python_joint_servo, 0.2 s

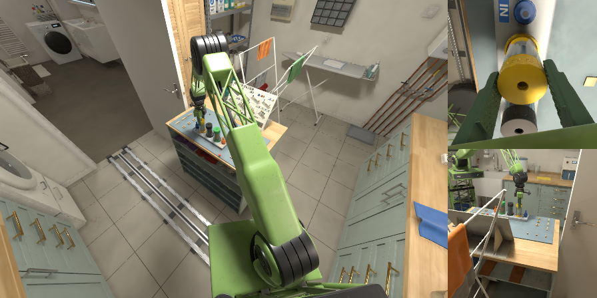R joints -14 59 83 0 38 133, 966 225 968, 0 0 -100, 87 -48 0, 51. Torso joints 842. Base. Head -8 50. Camera 16 184 1759, 64 -9 -77, -14 -99 0
arm.servo_j([-0.244, 1.022, 1.454, -0.005, 0.663, 2.324])
arm.gripper.move(0.051)
torso.move(0.842)
base.move(0.000, 0.000, 0.000)
head.move(-0.139, 0.872)

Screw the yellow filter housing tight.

arm.servo_j([-0.244, 1.024, 1.455, -0.004, 0.659, 2.323])
arm.gripper.move(0.065)
head.move(-0.136, 0.872)
